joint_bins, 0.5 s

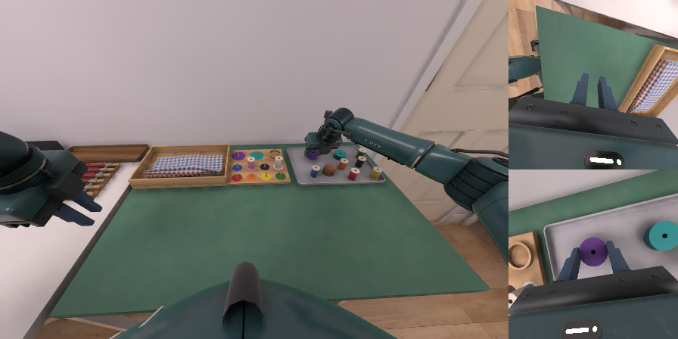R joints 77 40 -79 75 -118 65 37, 657 -264 37, 50 0 -87, 1 -100 1, 46. L joints 98 84 -79 136 -82 98 -37, 317 311 152, 15 0 -99, 99 0 15, 18. Torso joints 281. Base. Camera 113 -4 437, 75 -3 -66, -4 -100 0

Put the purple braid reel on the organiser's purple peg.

142 117 134 129 142 141 107 101 128 128 128 128 128 128 128 42 128 128 128 128
